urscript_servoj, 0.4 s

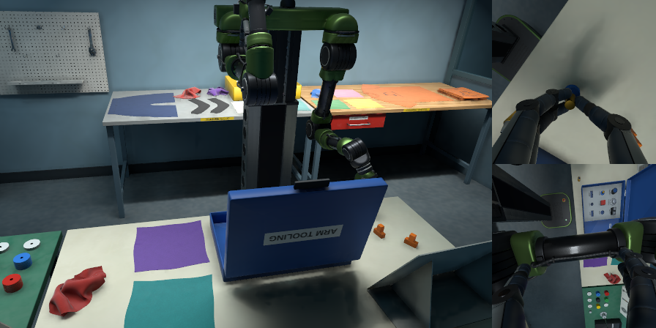R joints -1 80 128 -1 113 1, 264 -215 668, 0 0 -100, 100 0 0, 126, tips 0 -75 146, 12 74 147, -12 74 147. L joints 1 -20 124 -24 -71 -143, 385 269 54, 0 0 -100, 79 61 0, 4, tips 0 9 145, 12 -12 146, -12 -13 147. Torso joints 658. Base. Camera 1546 -503 864, -87 21 -44, 21 98 3
servoj([-0.0215, 1.3926, 2.2297, -0.0144, 1.9647, 0.0116]) # right
rq_move(0) # right
set_thumb([0.000, -0.075, 0.146]) # right
set_index([0.012, 0.074, 0.147]) # right
set_middle([-0.012, 0.074, 0.147]) # right
servoj([0.0237, -0.3535, 2.1600, -0.4102, -1.2368, -2.4893]) # left
rq_move(247) # left
set_thumb([0.000, 0.009, 0.145]) # left
set_index([0.012, -0.012, 0.146]) # left
set_middle([-0.012, -0.013, 0.147]) # left
set_torso([0.658])
set_base([0.000, 0.000, 0.0000])

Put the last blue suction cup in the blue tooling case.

servoj([-0.0573, -0.2940, 2.2932, -0.4341, -1.4448, -2.4979]) # left
rq_move(255) # left
set_thumb([0.000, 0.002, 0.142]) # left
set_index([0.012, -0.006, 0.144]) # left
set_middle([-0.012, -0.006, 0.144]) # left
set_base([0.000, 0.000, -0.0003])
